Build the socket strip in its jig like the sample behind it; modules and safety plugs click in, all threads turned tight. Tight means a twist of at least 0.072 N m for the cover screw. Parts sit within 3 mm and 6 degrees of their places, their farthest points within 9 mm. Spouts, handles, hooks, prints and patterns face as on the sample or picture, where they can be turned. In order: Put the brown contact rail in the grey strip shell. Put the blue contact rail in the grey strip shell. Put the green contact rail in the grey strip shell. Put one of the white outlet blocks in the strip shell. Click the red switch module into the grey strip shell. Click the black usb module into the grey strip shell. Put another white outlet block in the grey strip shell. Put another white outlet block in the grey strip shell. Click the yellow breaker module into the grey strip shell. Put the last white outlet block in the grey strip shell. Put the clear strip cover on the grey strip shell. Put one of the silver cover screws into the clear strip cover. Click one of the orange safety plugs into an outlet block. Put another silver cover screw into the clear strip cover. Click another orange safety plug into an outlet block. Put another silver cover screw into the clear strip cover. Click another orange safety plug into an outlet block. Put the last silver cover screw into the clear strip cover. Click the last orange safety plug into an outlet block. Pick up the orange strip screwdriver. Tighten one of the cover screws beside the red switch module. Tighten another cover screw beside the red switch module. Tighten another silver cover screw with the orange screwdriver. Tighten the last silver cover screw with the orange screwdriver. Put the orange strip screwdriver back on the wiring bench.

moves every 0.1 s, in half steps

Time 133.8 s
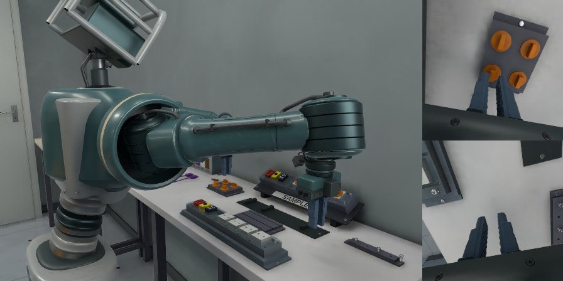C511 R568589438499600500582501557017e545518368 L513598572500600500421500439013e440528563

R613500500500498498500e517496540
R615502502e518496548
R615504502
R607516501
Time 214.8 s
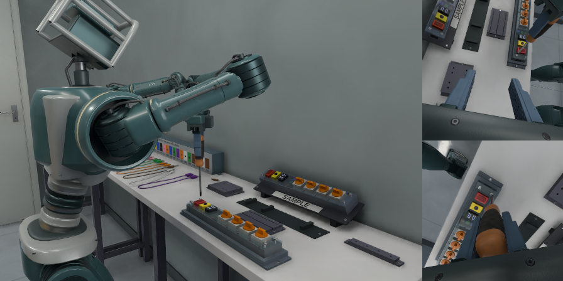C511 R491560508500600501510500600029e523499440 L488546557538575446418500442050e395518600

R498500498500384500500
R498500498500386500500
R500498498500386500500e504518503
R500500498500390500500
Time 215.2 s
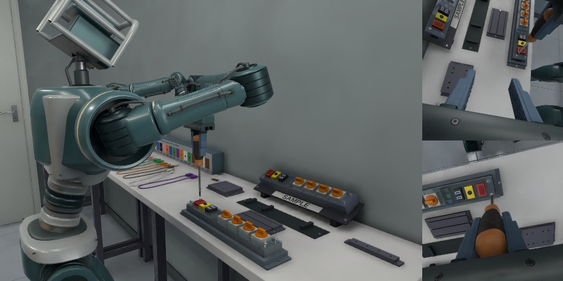C511 R491560508499600500433499574029e525505440 L488546557538575446418500442050e395518600

R500512498500418500500
R500522500500448500500
R500518500500476500500
hold
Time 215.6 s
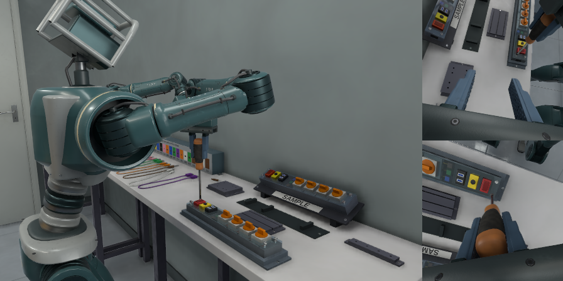C511 R491563507499600500408499539029e526508441 L488546557538575446418500442050e395518600

R500504500500500500500
hold
R500504502500508500500
R500504502500548500500
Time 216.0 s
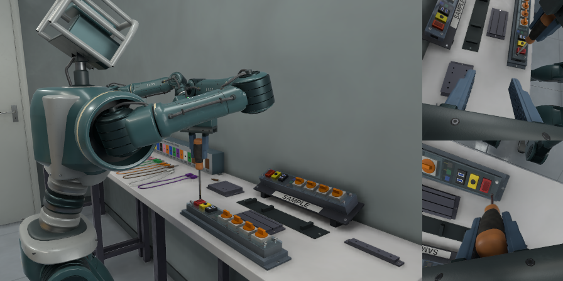C511 R491563507499600500408499540029e526508441 L488546557538575446418500442050e395518600

R500506502500590500500e496484498
R500506502500612500500
R500506502500616500500e494476497
R502506502502618500500
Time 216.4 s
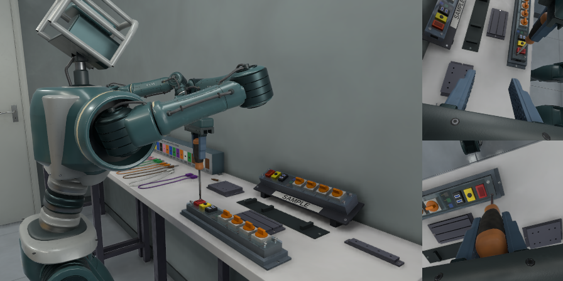C511 R491563508499600500457500590029e524504441 L488546557538575446418500442050e395518600

R502506502502618500500
R502506502502618500500e492478497
R502506502500618500500
R502506502500618498500
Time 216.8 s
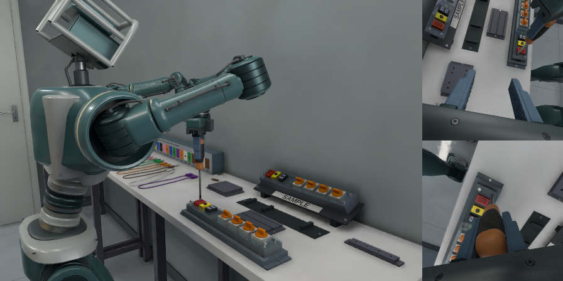C511 R491563508499600500538500592029e523500440 L488546557538575446418500442050e395518600

R502506500502618498500
R504506500502618498500e488472497
R504506500502618498500
R504506500500618498500
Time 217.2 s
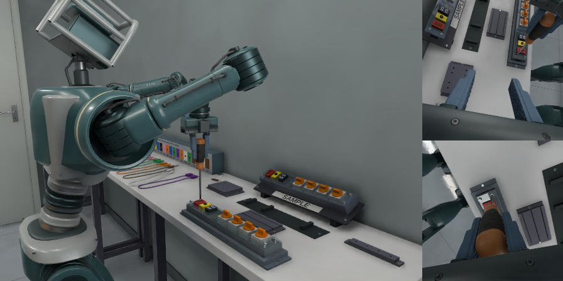C511 R492563508500600500594500534029e521495440 L488546557538575446418500442050e395518600

R504506500500618498500e484470500
R504506498500618498500
R502506498500618496500
R502506498500618496500
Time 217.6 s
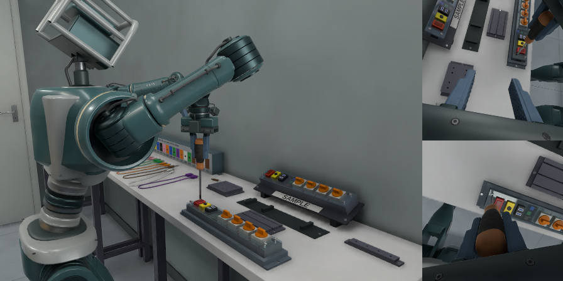C511 R492563508500600500588500453029e517489440 L488546557538575446418500442050e395518600

R502506498500618498500e476464505
R502506498500618498500
R502506498500618498500
R502506498498618498500
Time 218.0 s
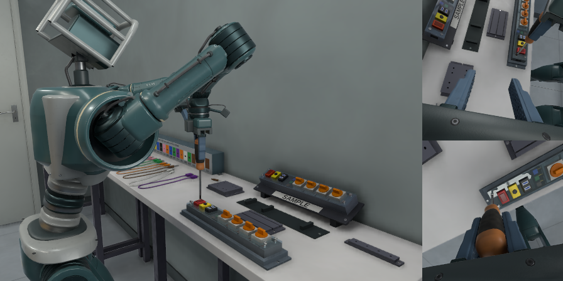C511 R491563507500600500524500403029e513482440 L488546557538575446418500442050e395518600

R502504498498608498500
R502494498
R502484498498502498500
R502482500498444498500e505506495
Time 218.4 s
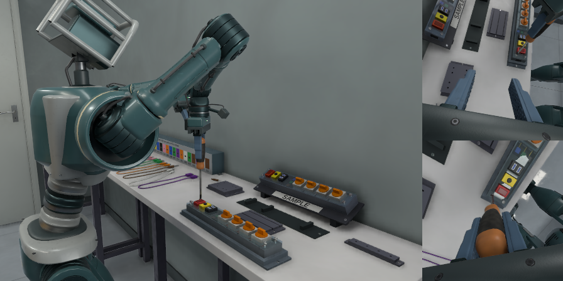C511 R492561507500600499482499402029e510478440 L488546557538575446418500442050e395518600

R500492502500406500500e516520496
R500500502500390500500e524530495
R500500502500386500500
R500498500500386500500
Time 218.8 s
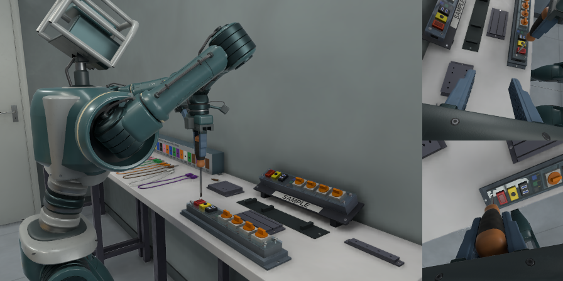C511 R492560507501600500553499415029e514484439 L488546557538575446418500442050e395518600

R500500502500386502500e522530497
R500500502500386502500
R500500502500384500500
R500500502500384500500
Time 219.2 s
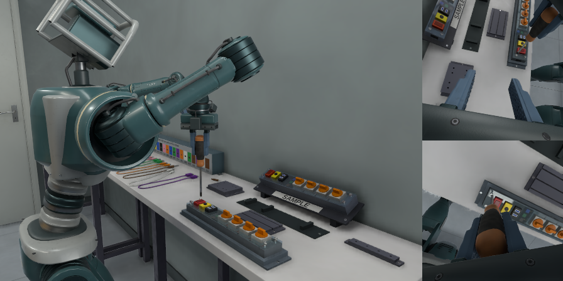C511 R492560508501600500599499483029e519491439 L488546557538575446418500442050e395518600

R498500502500386500500e514526500
R498500500500386500500
R498500500500384500500
R498500500498384500500e510524503
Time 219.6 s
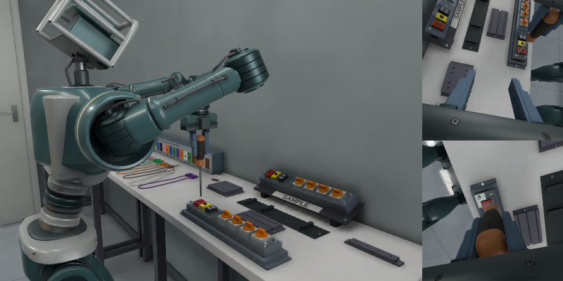C511 R492560508500600501579499562029e522497439 L488546557538575446418500442050e395518600

R498500502498386500500
R498500500500386500500
R498500500500386502500e508520501
R498500498500384500500
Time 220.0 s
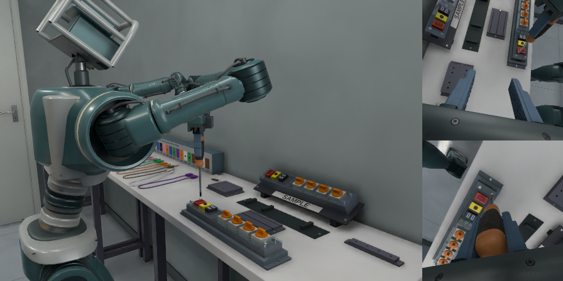C511 R491560508500600501507499600029e524502440 L488546557538575446418500442050e395518600

R498498498500384500500
R500500498498386500500
R500500500498386500500e506518503
R500500500500384500500
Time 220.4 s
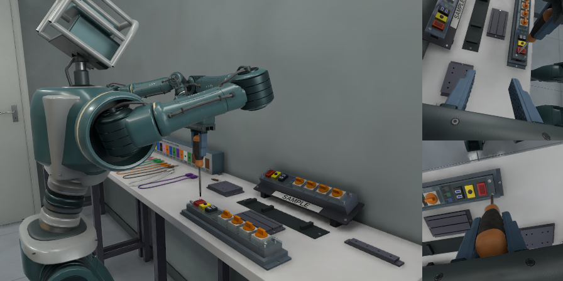C511 R491560508499600500431499572029e525506441 L488546557538575446418500442050e395518600

R500500498500390500500
R500512498500418500500
R500522498500450500500
R500518500500476500500
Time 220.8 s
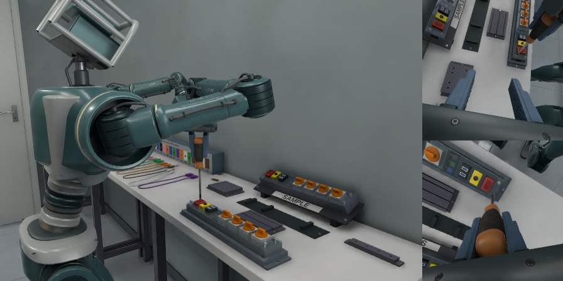C511 R491563507499600500402499520029e526511441 L488546557538575446418500442050e395518600

hold
hold
hold
R500504500500548500500e498490498
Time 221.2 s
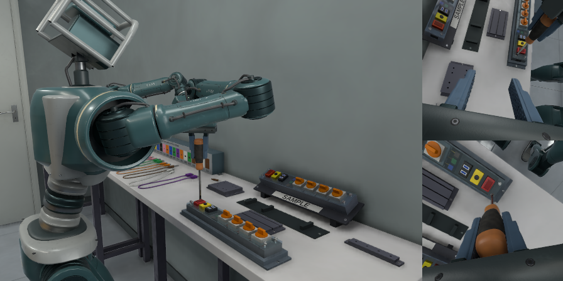C511 R491563507499600500401499516029e526512441 L488546557538575446418500442050e395518600

R500504502500594500500
R500504502500614500500e496480497
R500504502500616500500
R500504502500618500500
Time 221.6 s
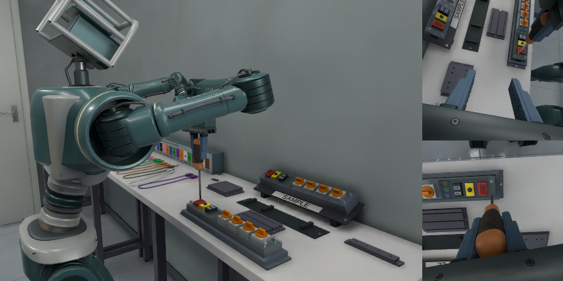C511 R491563508499600500437500577029e525508441 L488546557538575446418500442050e395518600

R502506502500618500500e494478497
R502506502502618500500
R502506502502618500500
R502506502502618498500e494478497
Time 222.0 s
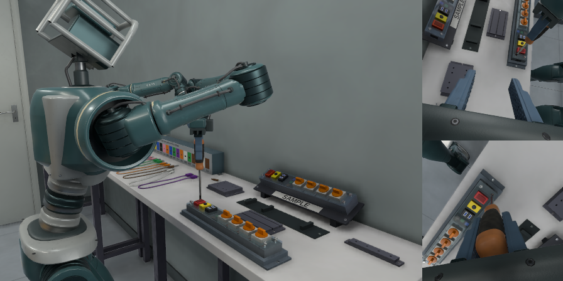C511 R491563508499600500515500599029e524504440 L488546557538575446418500442050e395518600

R502506502502618498500
R502506500502618498500
R504506500502618500500e489474495
R504506500502618500500
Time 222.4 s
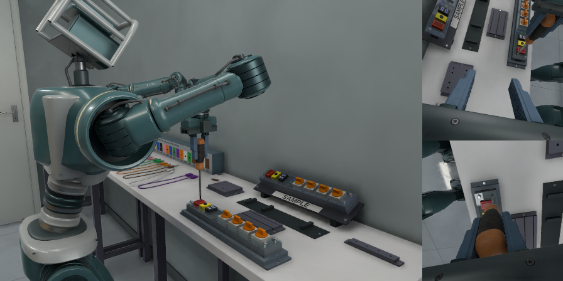C511 R491563508500600500583500555029e522499440 L488546557538575446418500442050e395518600

R504506500500618498500
R502506500500618498500
R502506500500618498500e484470502
R502506498500618498500
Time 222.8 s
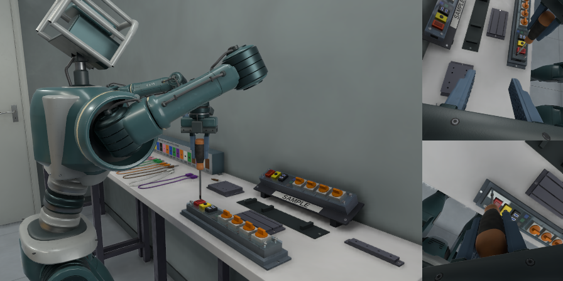C511 R492563508500600500597500475029e520493439 L488546557538575446418500442050e395518600

R502506498500618498500
R502506498500618498500
R502506498500618498500e479466507
R502506498498618498500
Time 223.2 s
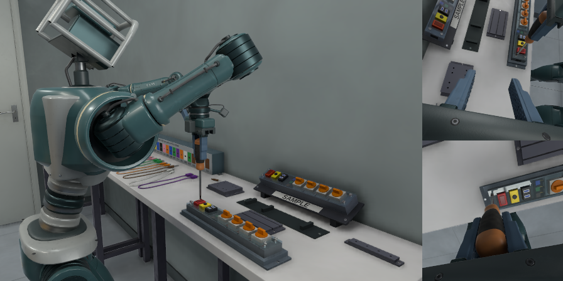C511 R492563507499600500546501411029e516487439 L488545557538575446418500442050e395518600

R502506498498618498500
R500506498498618498500
R500504498498610496500
R502494498498560498500
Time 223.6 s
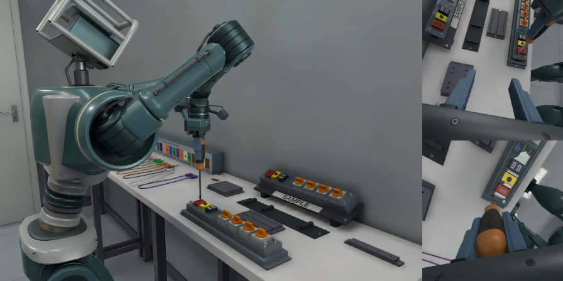C511 R491563507500600500467500406029e512481440 L488546557538575446418500442050e395518600

R502484498498502498500
R504482498498444498500e505506495
R500490502500406500500e516520496
R500498502500388502500e524530495
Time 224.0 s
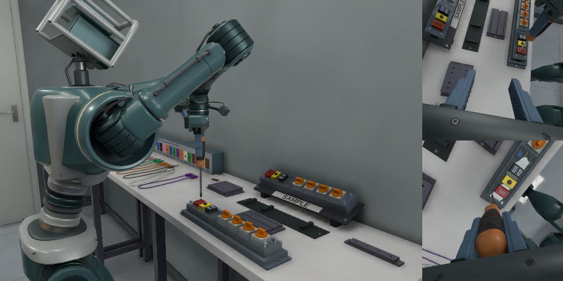C511 R492560507500600499496499400029e513482439 L488546557538575446418500442050e395518600

R502500502500386500500
R502500502500386500500
R500500502500386500500
R500500502500386502500e516528498
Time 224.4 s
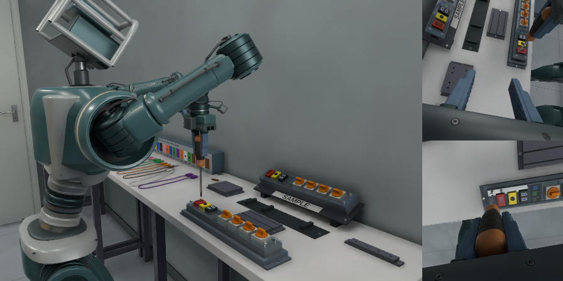C511 R492560507501600500571499430029e518489439 L488546557538575446418500442050e395518600

R500500502500384502500
R500500502500384500500
R498500502500386500500
R498500500500386500500e510522503
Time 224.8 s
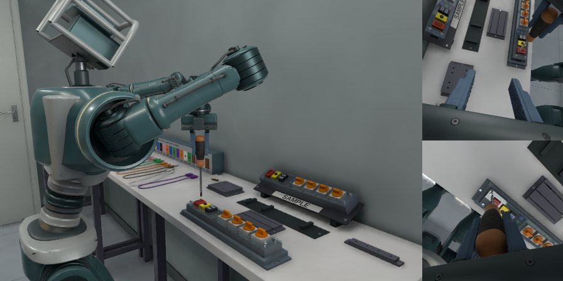C511 R492560508501600500600499506029e521496439 L488546557538575446418500442050e395518600

R498500500500384500500
R498500502500384500500
R498500502498386500500e510524503
R498500500500386500500
